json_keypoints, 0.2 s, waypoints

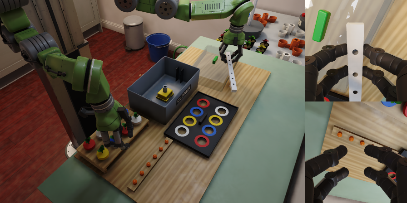R 561 -216 199, 18 11 -98, -49 87 0, 23, tips 18 -19 147, 18 20 147, -18 19 146, -18 -19 146. L 582 482 121, 0 0 -100, 85 52 0, 13, tips 19 13 145, 18 -16 145, -18 -15 146, -18 14 146. Base. Camera 911 -461 774, -47 53 -71, 77 64 -3
{"right": {"points": [539.4, -228.5, 316.0, 571.9, -234.6, 198.6, 550.7, -197.1, 198.7], "thumb": [18.4, -19.4, 146.8], "index": [18.4, 19.7, 146.5], "middle": [-18.4, 19.3, 146.2], "ring": [-18.4, -19.4, 146.1]}, "left": {"points": [581.6, 481.7, 241.0, 595.7, 490.8, 121.1, 567.3, 473.5, 121.0], "thumb": [18.6, 13.1, 145.3], "index": [18.4, -16.2, 145.3], "middle": [-18.4, -15.4, 145.9], "ring": [-18.4, 14.0, 145.8]}, "base": [0.0, 0.0, 0.000]}

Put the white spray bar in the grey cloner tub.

{"right": {"points": [539.2, -227.7, 316.2, 571.8, -234.2, 198.9, 550.4, -196.3, 198.9], "thumb": [18.4, -19.6, 146.9], "index": [18.4, 20.0, 146.4], "middle": [-18.4, 19.7, 146.3], "ring": [-18.4, -19.7, 146.2]}, "left": {"points": [581.5, 482.8, 240.9, 590.0, 488.0, 120.9, 572.9, 477.6, 120.9], "thumb": [18.5, -15.8, 128.4], "index": [18.4, 26.1, 118.1], "middle": [-18.4, 27.7, 116.4], "ring": [-18.4, -28.3, 116.3]}, "base": [10.1, -38.0, 0.045]}
